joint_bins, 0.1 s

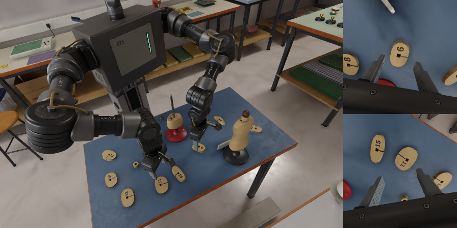R joints 97 32 -120 109 -63 -3 -34, 480 -239 122, 0 0 -100, 34 -94 0, 67. L joints 85 -2 -114 82 -66 -1 10, 489 11 62, 0 0 -100, 26 -97 0, 60. Torso joints 763. Base. Camera 834 -407 809, -56 44 -71, 70 71 -11

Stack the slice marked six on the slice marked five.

128 128 128 128 128 128 128 155 128 128 128 127 128 128 128 139 128 128 128 128
